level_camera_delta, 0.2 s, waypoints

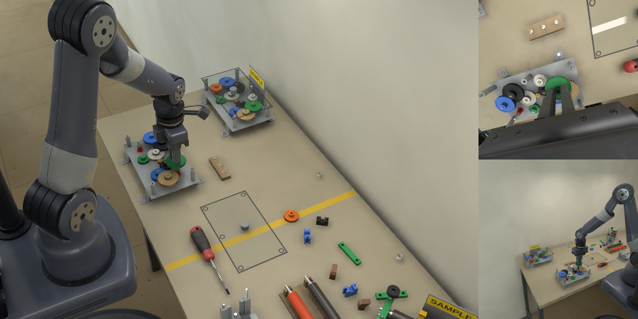R -175 983 1026, -1 100 0, 44 0 -90, 13. Base. Camera 1907, 0 70 72, 100 1 0

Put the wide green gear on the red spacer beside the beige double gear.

R501503500500498500487 B500500500
